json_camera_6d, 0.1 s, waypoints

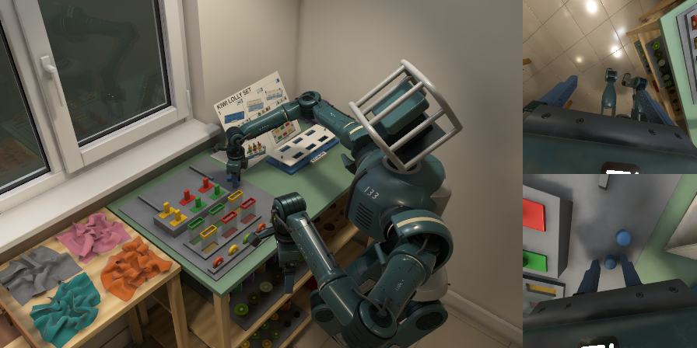R -98 30 1802, -1 80 60, 18 -59 79, 36. L 61 242 1154, -1 80 60, -7 -60 80, 110. Base. Camera 1136, 0 -80 -60
{"right": {"position": [-0.098, 0.030, 1.802], "rotation": [-0.983, -0.116, 0.142, 0.183, -0.587, 0.789], "gripper": 0.036}, "left": {"position": [0.061, 0.242, 1.154], "rotation": [-0.997, 0.040, -0.062, -0.074, -0.599, 0.797], "gripper": 0.110}, "base": [0.000, 0.000, 0.000]}

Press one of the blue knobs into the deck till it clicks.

{"right": {"position": [-0.097, 0.033, 1.803], "rotation": [-0.981, -0.114, 0.154, 0.192, -0.588, 0.786], "gripper": 0.036}, "left": {"position": [0.061, 0.243, 1.154], "rotation": [-0.997, 0.041, -0.063, -0.074, -0.599, 0.797], "gripper": 0.110}, "base": [0.000, 0.000, 0.000]}
